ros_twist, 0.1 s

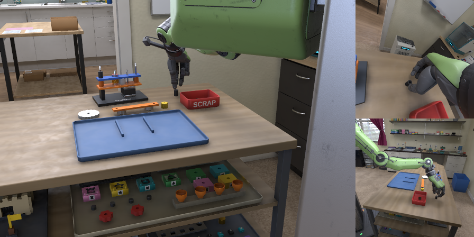R 543 -592 905, 0 0 -100, 27 -96 0, 25, tips 15 27 124, 24 67 126, 7 67 125, -10 40 66. Base. Camera -135 445 1245, 51 -78 -36, -84 -54 -1

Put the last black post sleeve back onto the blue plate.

twist: {linear: {x: 0.002, y: 0.005, z: -0.066}, angular: {x: -0.01, y: 0.00, z: 0.15}}
gripper: {position: 0.025}
thumb: {thumb_x: 0.000, thumb_y: 0.000, thumb_z: 0.000}
index: {index_x: 0.000, index_y: 0.000, index_z: 0.000}
middle: {middle_x: 0.000, middle_y: 0.000, middle_z: 0.000}
ring: {ring_x: 0.000, ring_y: 0.000, ring_z: 0.000}
cmd_vel: {linear: {x: 0.000, y: 0.000}, angular: {z: 0.00}}
